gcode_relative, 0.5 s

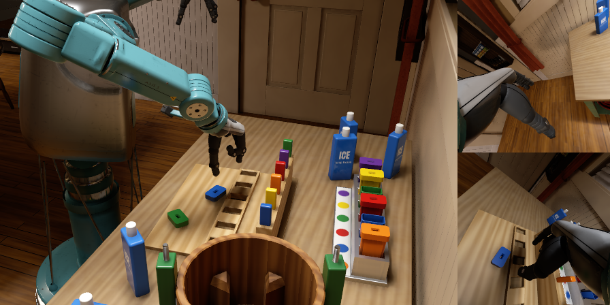R 324 -427 116, 1 -1 -100, 86 51 1, 40, tips 15 9 124, 15 84 125, 6 44 74. L 398 173 304, 0 0 -100, -100 0 0, 96, tips 15 12 123, 21 -106 124, 4 -106 125. Base. Camera 67 -1277 628, 26 84 -48, 96 -29 0

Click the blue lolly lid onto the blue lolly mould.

T1 G91 G1 X-16.8 Y25.0 Z-46.1 A0.4 B0.0 C4.9 S40.3
